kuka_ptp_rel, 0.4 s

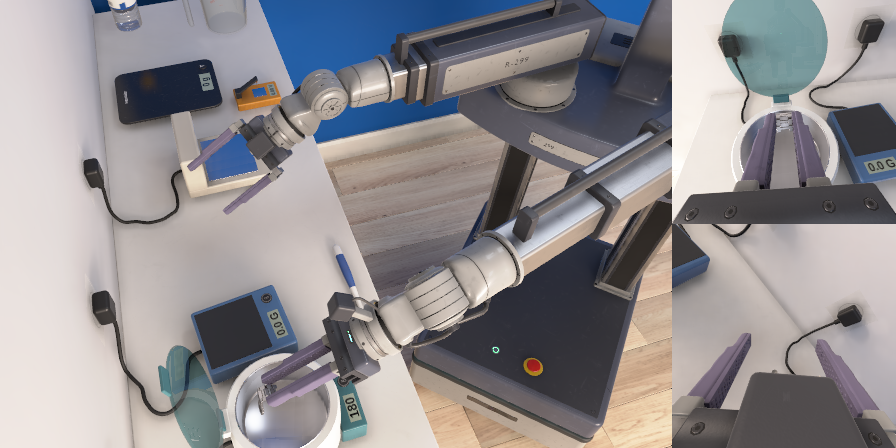R joints 40 9 9 0 -33 -43, 524 -568 931, 64 -54 -54, -18 -80 57, 80. L joints -28 131 131 27 -34 149, 778 -290 942, 61 -61 -50, -71 -71 0, 19. Torso joints 572. Camera 1020 -68 1681, -54 -30 -78, -47 88 -1

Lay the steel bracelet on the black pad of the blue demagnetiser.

L: PTP_REL {A1 -6.67, A2 5.9, A3 5.9, A4 -5.73, A5 2.11, A6 6.65}
L: GRIP(0.0)
